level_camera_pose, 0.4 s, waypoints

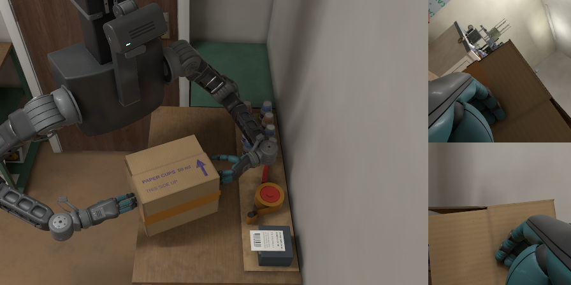R -249 1245 806, 48 55 68, 81 -58 -10, 53, tips 15 13 124, 21 81 126, 4 81 125, -12 81 122. L 52 1226 949, -99 4 14, 14 5 99, 51, tips 15 -13 124, 21 -78 125, 4 -81 125, -12 -81 121. Base. Camera 1398, 3 76 65, 100 -5 0
R438811452548555568581442490053t500500500i500500500m500500500r500500500 L513807487401504514514505599051t500500500i500500500m500500500r500500500 B500500500

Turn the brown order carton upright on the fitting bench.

R440805453536526590592474471059i501502500m500510501 L513801486402480494503457590059i499496500m500489502
